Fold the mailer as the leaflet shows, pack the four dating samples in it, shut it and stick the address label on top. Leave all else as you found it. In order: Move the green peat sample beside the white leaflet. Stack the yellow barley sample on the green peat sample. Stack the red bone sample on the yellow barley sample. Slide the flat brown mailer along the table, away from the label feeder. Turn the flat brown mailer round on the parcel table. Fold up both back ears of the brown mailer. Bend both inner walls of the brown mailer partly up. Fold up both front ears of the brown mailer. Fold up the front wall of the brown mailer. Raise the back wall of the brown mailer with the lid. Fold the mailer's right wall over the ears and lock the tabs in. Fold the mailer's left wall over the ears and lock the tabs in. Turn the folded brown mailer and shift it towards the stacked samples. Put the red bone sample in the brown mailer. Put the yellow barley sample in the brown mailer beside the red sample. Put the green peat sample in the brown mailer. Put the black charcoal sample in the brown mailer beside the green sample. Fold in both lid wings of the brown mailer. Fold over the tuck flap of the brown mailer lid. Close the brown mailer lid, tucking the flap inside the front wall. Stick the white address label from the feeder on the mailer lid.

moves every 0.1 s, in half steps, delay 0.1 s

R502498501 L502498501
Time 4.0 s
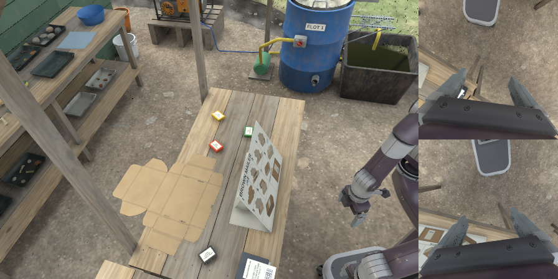C550 R612769377500600500517500401094e639650392 L591759307500600500518500402094e642655312

B499499500
B498495501
B496490502
B494485503
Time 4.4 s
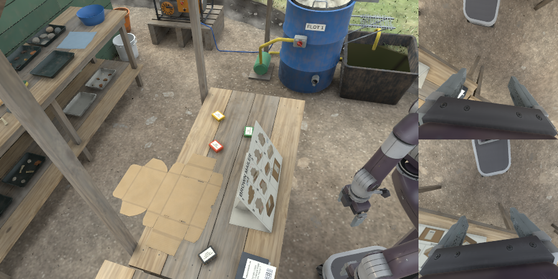C550 R612769378500600500517500401094e639650393 L591759308500600500518500402094e643655313

B492480504
B490475505
B488470506
B486466506
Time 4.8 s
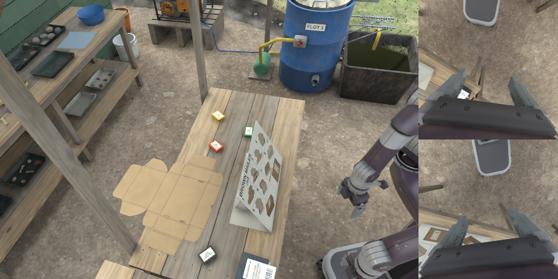C550 R614769387500600500518500402094e641650401 L594759317500600500519500402094e645655321

B484462507
B482458508
B481454509
B480450510
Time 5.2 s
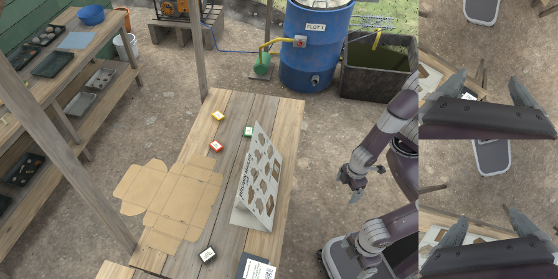C550 R618769403500600500521500402094e644650417 L599759332500600500521500402094e650655337

B478446511
B477443511
B476441511
B475439512
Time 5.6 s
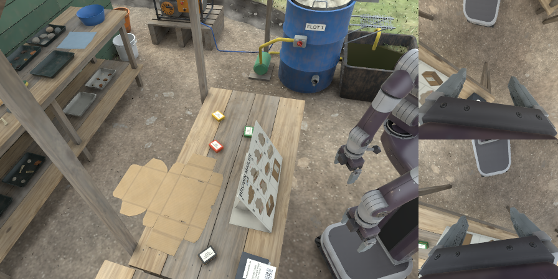C550 R622769426500600500524500403094e648650439 L606759355500600500524500403094e656655360

B474436513
B474434513
B473433513
R501500503 B472432513
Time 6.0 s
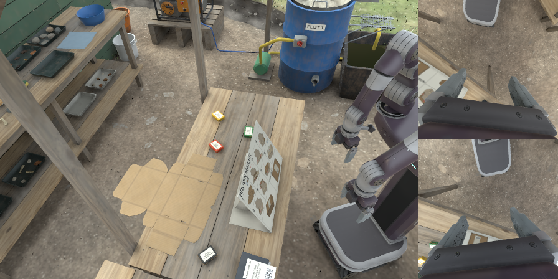C550 R626769452500600500528500404094e651650466 L613759380500600500528500404094e662655387

B472431513
B472431513
B472430513
B473431514
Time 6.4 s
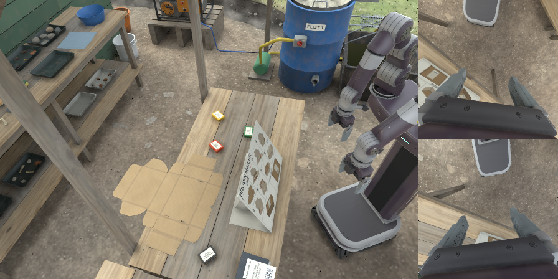C550 R628769482500600500531500405094e653650496 L618759410500600500532500405094e667655418

B473432514
B473433513
B474436512
B474438511
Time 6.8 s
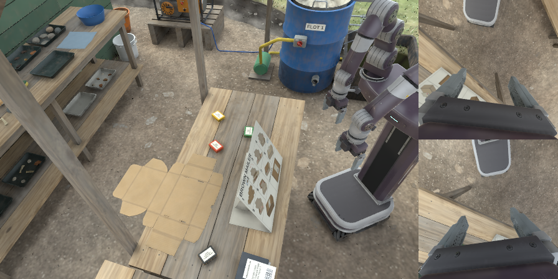C550 R631769509500600500535500406094e654650526 L624759436500600500536500407094e672655448

B474439511
B476441512
B478444511
B479448510
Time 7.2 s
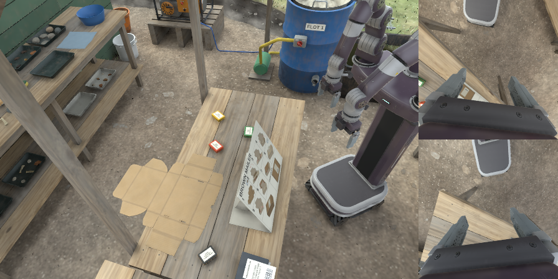C550 R630770536500600499538499408094e654650552 L625759463500600500539500408094e675655475

B481452510
B482456509
B483459507
B484462507
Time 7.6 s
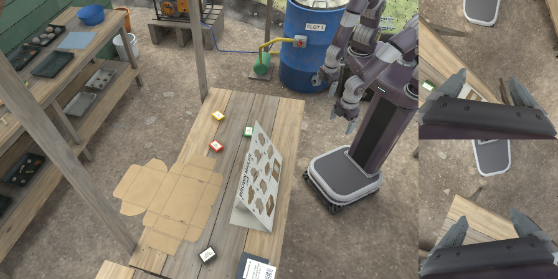C550 R632769554500600500541500409094e654650573 L629759481499600500542500409094e676655497

B487466507
B489472506
B490477505
B492482504
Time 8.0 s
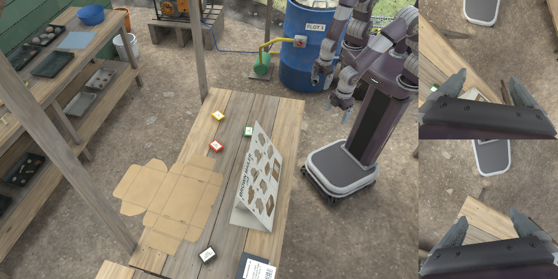C550 R630769569500600500543500410094e653650588 L629759495500600500543500410094e677655512

B495487502
B497492501
B498496501
B500495501
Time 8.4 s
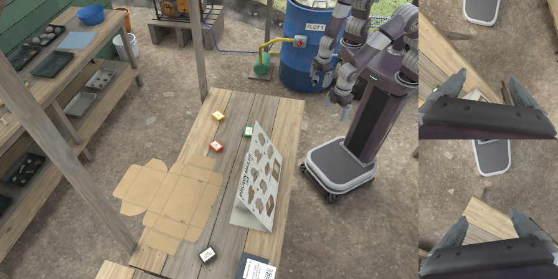C550 R630770573500600500543500410094e652650594 L629759500500600500544500410094e677655518

B501489502
B502480505
B503472507
B504464508
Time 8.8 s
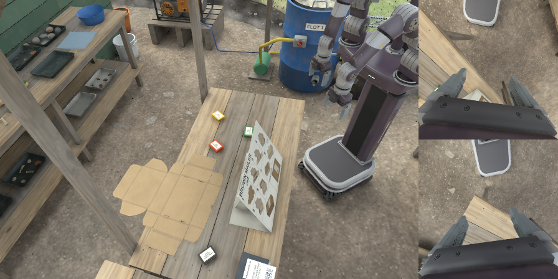C550 R628769576500600500544500410094e650650598 L628759503500600500545501411094e676655522

B504456509
B504448511
B505444513
B506439514
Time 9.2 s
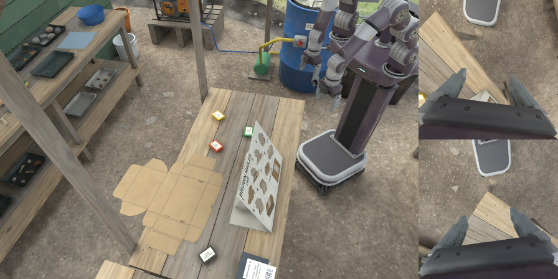C550 R618769592500600500547500412094e639650612 L620759519499600500548500412094e667655537

B507436515
B508433516
B508432516
B507430516
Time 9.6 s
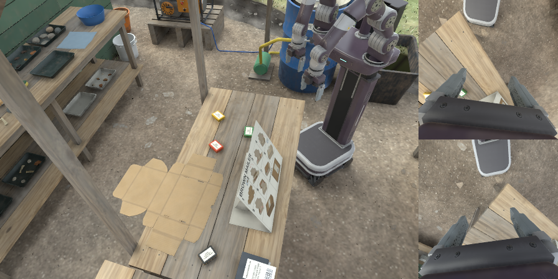C550 R601769611500600500551500414094e624650632 L607759538500600500552500414094e655655558

B506430516
B507432516
B507435515
B507438514
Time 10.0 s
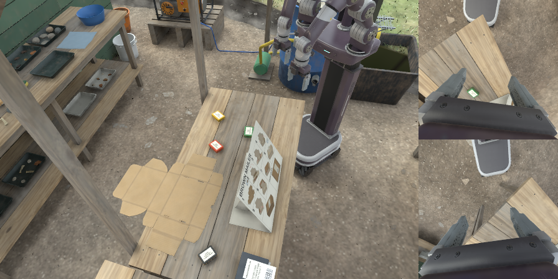C550 R584769631500600500555500417094e606650653 L593759558500600500556500417094e640655581

B506443513
B505449511
B504456510
B503463509
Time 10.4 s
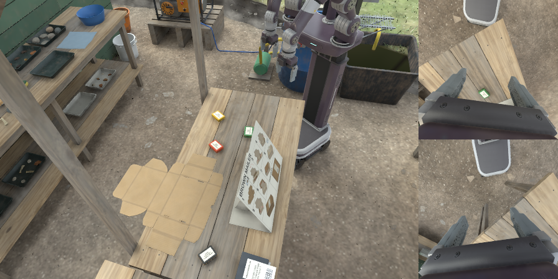C550 R570769648500600499558499419094e590650669 L581758576500600499559500419094e627655599

B503471507
B502479505
B501488502
hold
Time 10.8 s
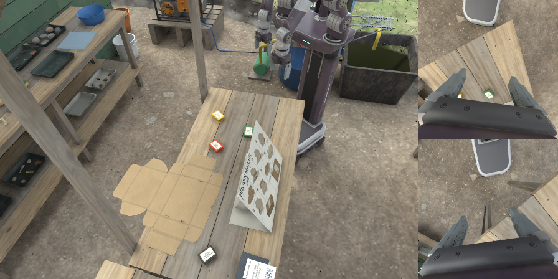C550 R562770653500600500560500420094e581650678 L575759581500600500560500420094e620655608

hold
hold
hold
hold
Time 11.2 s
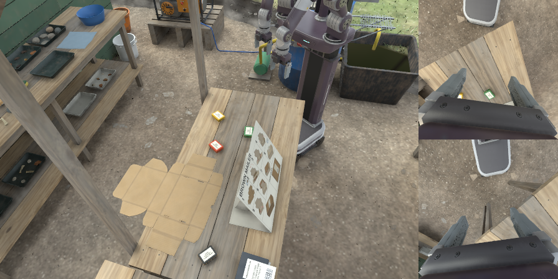C550 R563769654500600500560500420094e580650679 L576759582500600500560500420094e619655609

L500498504
hold
hold
hold
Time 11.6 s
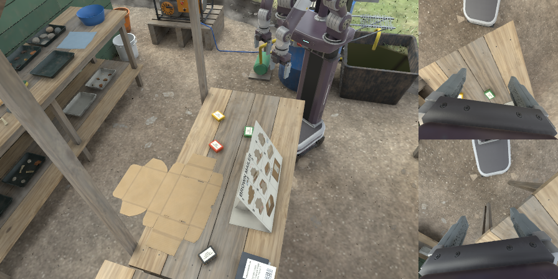C550 R562769654500600500560500420094e580650679 L576759582500600500560500420094e619655609

hold
R502500501 L502500501
R501510503e500512500 L501510503e500512500
R501526503e500528500 L501526503e500528500
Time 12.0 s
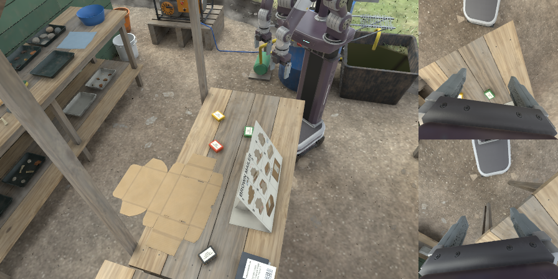C550 R562770654500600500560500420094e580650679 L576759582500600500560500420094e619655609

R502540501e499542497 L502540501e498542499
R502550501e495548493 L502550501e495548497
R502548501e496548495 L502548501e496546498
R502544501e497546496 L502544501e498544499
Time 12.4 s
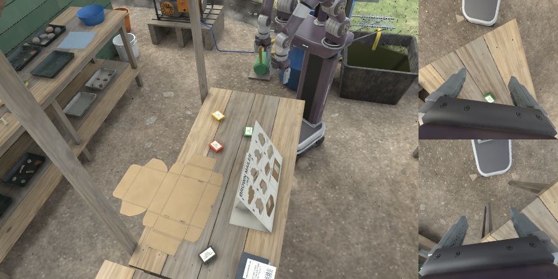C550 R562779654500600500560500420094e580658678 L576769582500600500560500420094e619663609

R502540501e500542500 L501538503e500542500
R501540503e500542500 L501538503e500542500
R501534503e503538504 L504534502e502540501
R502520501e507528508 L502520501e505530503
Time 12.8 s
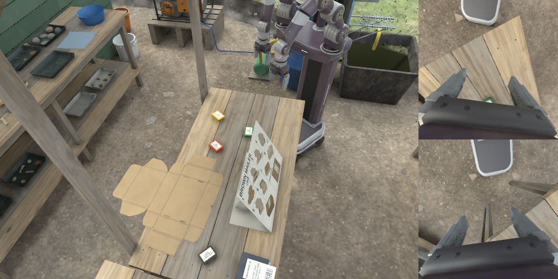C550 R562789654500600500560500420094e579668678 L576778582500600500560500420094e618672609

hold
hold
hold
hold
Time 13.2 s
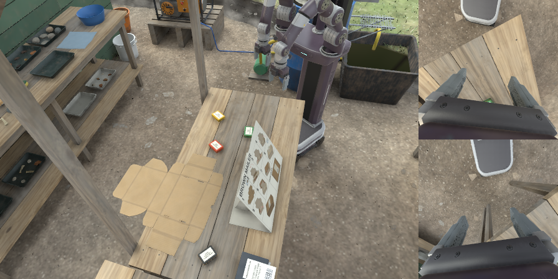C550 R563790654500600500560500420094e581671679 L576780582500600500560500420094e619676610

hold
L525508479504514502500
L552516455509528505500
L574522436510532508500
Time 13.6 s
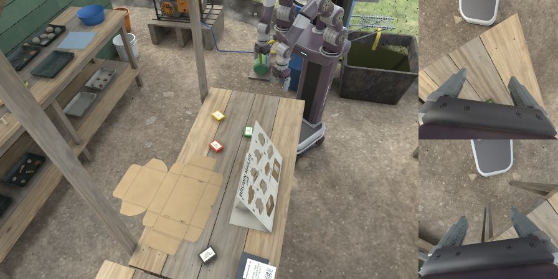C550 R562790654500600500560500420094e580671679 L579781579499600502554502416094e620676608

L583526427509532509500
L588526423506532510500
L590526419502530513500
L590528419499530513500
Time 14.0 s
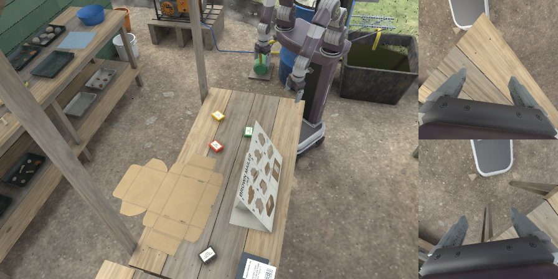C550 R562790654500600500560500420094e580671679 L596787562493599510532511406094e628678596

L589528421499530515500
L589528421496530516500
L590528419493528517500
L590528419491528516500
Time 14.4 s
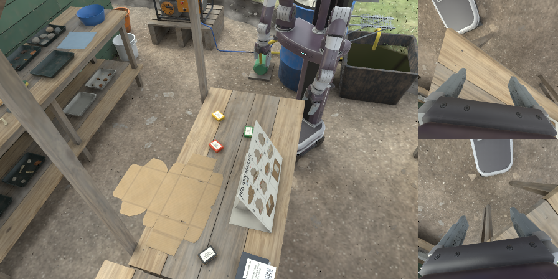C550 R563790654500600500560500420094e580671679 L615793544483598512509513401094e639684583

L589528421487528516500
L585526424484526516500
L576524432485524515500
L563520443488518509500
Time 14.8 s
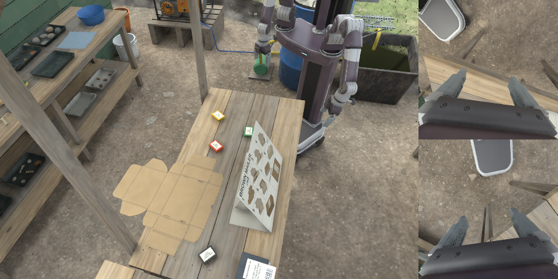C550 R563790654500600500560500420094e580671679 L634799527472596508488505401094e653693572

L549514456491508504500
L527506476
L507500495498500499500
hold
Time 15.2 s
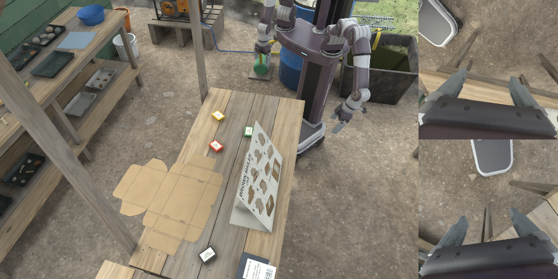C550 R563790654500600500560500420094e580671679 L642802519469595506481500402094e660700567

hold
L501498503
hold
L501496503
L500496504
